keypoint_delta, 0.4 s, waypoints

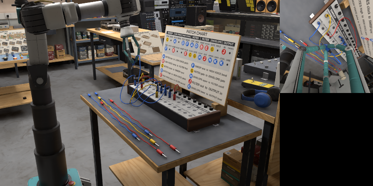R -47 372 1611, 20 96 -19, 73 -28 -62, 9, tips 0 -9 198, 11 4 199, -12 5 199. Base. Camera 607, -1 34 94, 100 2 0

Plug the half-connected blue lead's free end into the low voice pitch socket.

R546542548565468447547461463t500503499i490496497m510497497 B500500500
